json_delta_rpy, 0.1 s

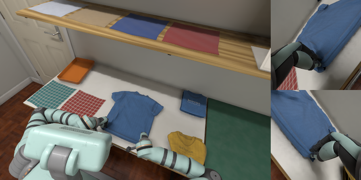R 437 -121 827, 4 1 -100, 98 21 4, 0, tips 9 33 104, 18 40 105, 3 43 106. L 436 132 826, 3 -1 -100, -98 21 -3, 0, tips 11 -35 104, 18 -42 105, 4 -39 105. Base. Camera 103 -170 1641, 64 22 -74, 38 -92 5

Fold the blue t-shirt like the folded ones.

{"right": {"position": {"x": 0.5, "y": -0.4, "z": -4.1}}, "left": {"position": {"x": -0.1, "y": 0.2, "z": -3.4}}}
